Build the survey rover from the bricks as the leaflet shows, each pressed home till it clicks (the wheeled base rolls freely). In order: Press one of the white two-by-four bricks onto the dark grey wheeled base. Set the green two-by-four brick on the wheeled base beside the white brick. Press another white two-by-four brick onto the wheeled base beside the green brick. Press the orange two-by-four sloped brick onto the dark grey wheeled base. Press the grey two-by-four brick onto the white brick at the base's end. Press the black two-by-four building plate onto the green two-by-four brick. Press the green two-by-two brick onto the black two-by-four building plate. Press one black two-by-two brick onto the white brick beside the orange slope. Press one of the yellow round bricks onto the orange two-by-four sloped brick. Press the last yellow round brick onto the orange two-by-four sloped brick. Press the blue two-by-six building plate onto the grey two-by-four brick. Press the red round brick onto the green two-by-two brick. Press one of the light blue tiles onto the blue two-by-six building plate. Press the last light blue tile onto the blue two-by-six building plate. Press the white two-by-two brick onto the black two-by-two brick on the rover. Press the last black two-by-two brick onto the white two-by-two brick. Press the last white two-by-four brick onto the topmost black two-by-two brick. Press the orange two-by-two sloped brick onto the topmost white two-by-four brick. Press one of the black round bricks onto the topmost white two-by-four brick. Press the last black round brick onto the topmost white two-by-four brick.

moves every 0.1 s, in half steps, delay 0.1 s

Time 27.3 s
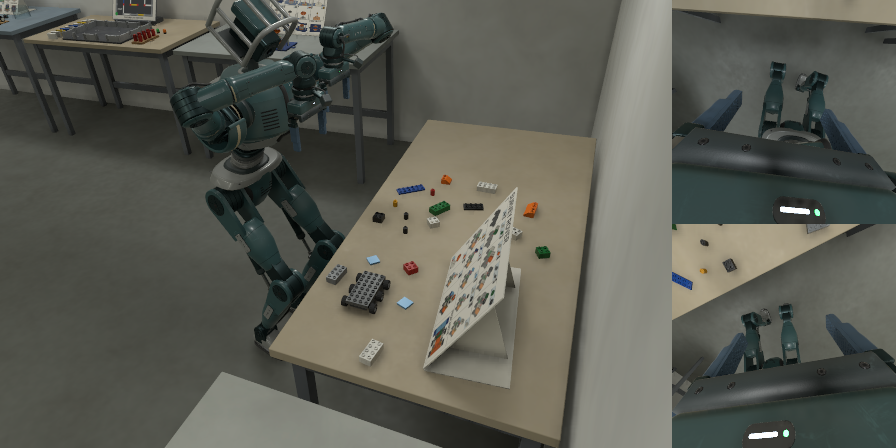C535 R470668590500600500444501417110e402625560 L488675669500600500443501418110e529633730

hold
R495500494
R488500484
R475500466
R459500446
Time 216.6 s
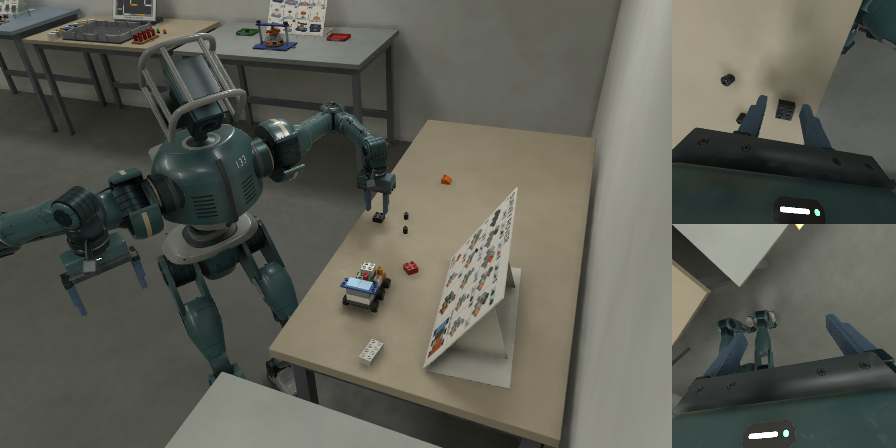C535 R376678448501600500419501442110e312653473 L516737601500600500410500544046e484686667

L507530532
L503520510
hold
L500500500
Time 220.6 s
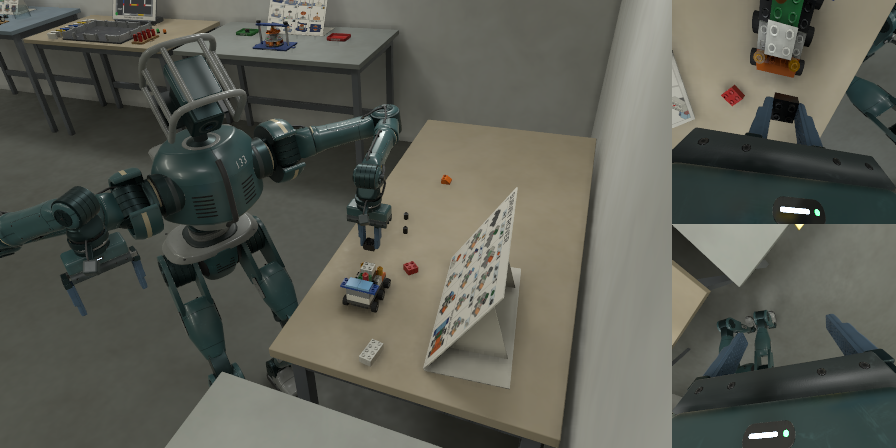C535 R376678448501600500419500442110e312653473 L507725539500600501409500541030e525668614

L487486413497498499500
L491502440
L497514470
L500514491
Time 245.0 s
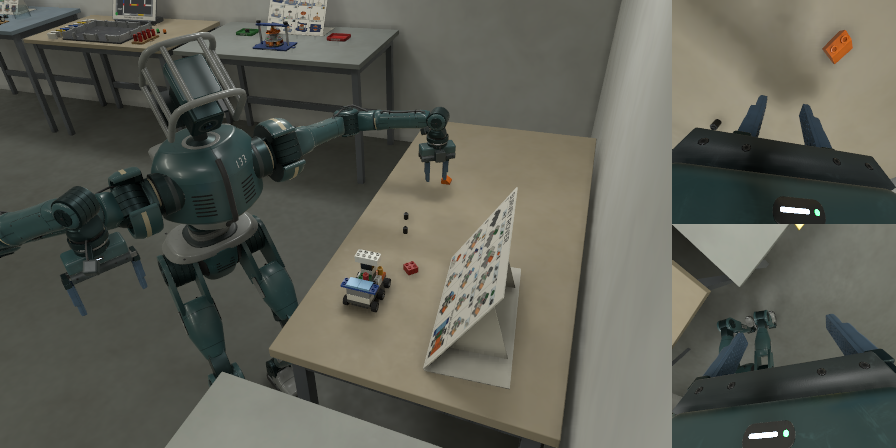C535 R376678448501600500419500442110e312653473 L568734639499600500599501515046e496687660

L503502507
hold
hold
L508504512500484500500
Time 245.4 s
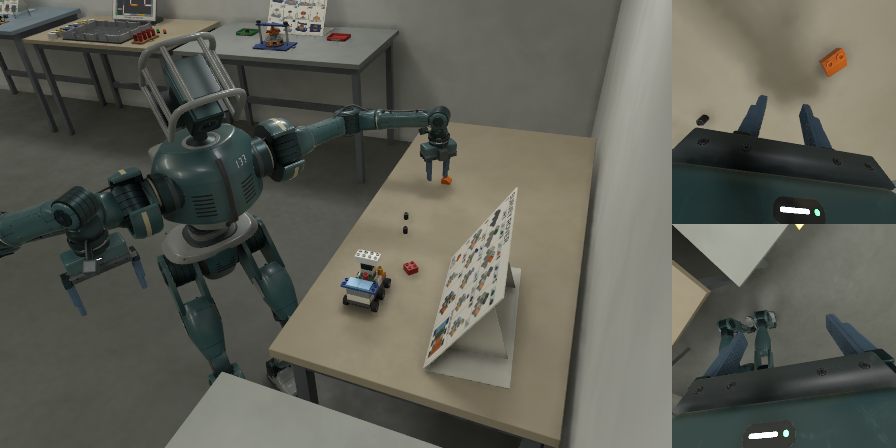C535 R376678448501600500419500442110e312653473 L569735641499600500597501526046e497687659

L514506524500468500500
L516506530499462498500e506506495
L516506530499462498500
L516506530500460500500
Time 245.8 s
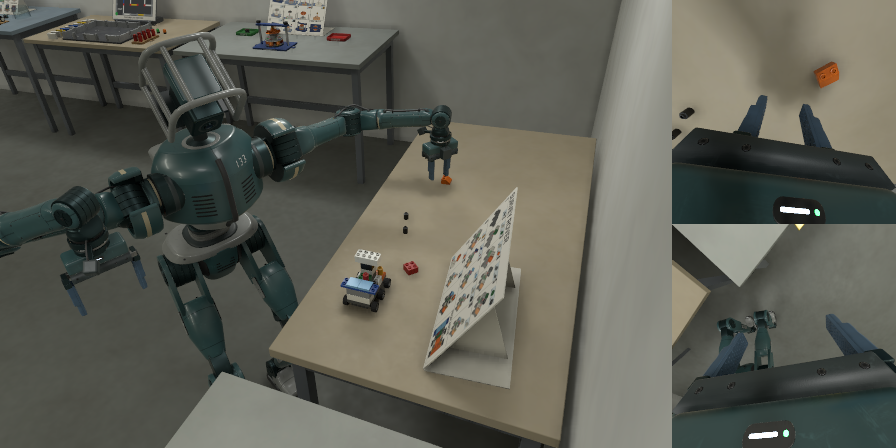C535 R376678448501600500419500442110e312653473 L571736645500600500590501543046e498687658

L516508530500460500500
L516508530500460500500
L516506530500460500500
L516506530502462499500
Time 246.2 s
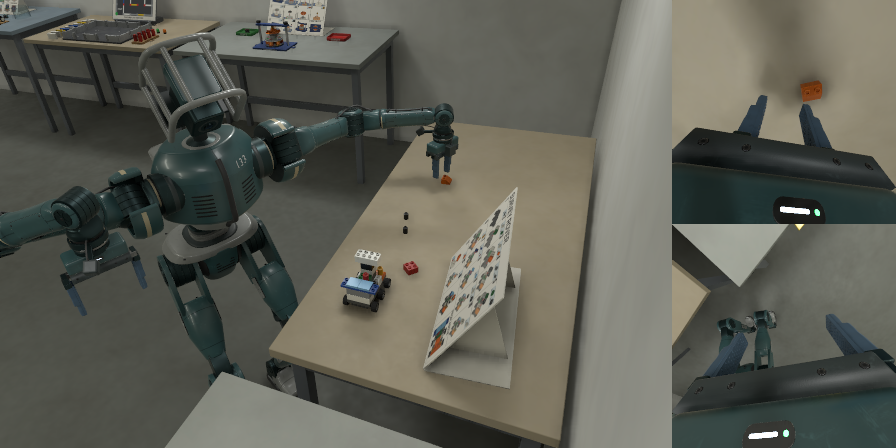C535 R376678448501600500419500442110e312653473 L575738651499600499574501567046e500687657

L516508530502462499500
L516510528500462500500
L515514526500466500500
L511520519502476499500
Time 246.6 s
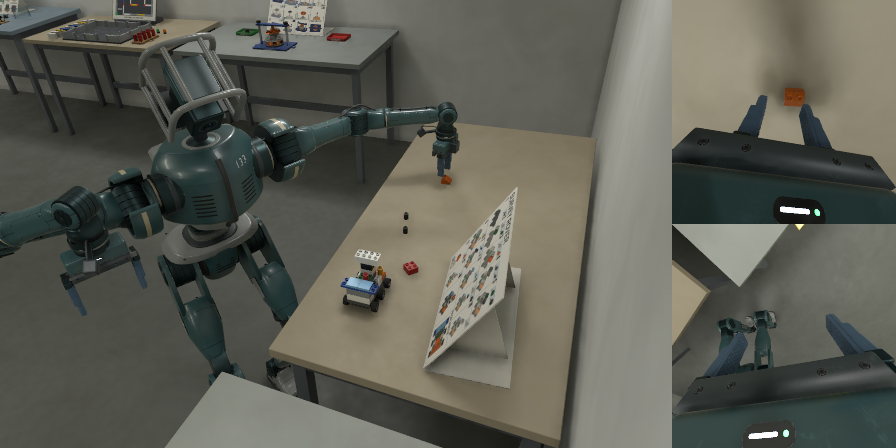C535 R376678448501600500419500442110e312653473 L578739657499600499552501585046e503685654

L506522513502484499500
L503514505
hold
hold
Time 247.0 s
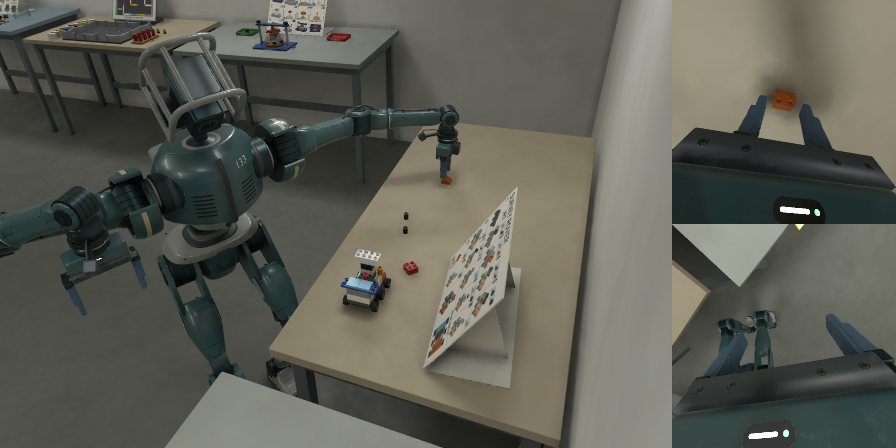C535 R376678448501600500419500442110e312653473 L580743660500600499540501592046e505684652

hold
L504512498
L509524496
L509530496499500498500
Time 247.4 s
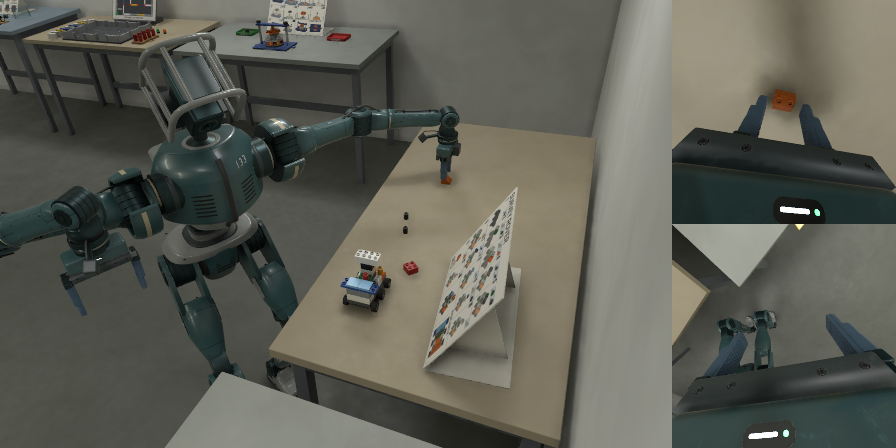C535 R376678448501600500419500442110e312653473 L580744660500600500541501591046e506684652

L504526498
L498516501
hold
L500500500
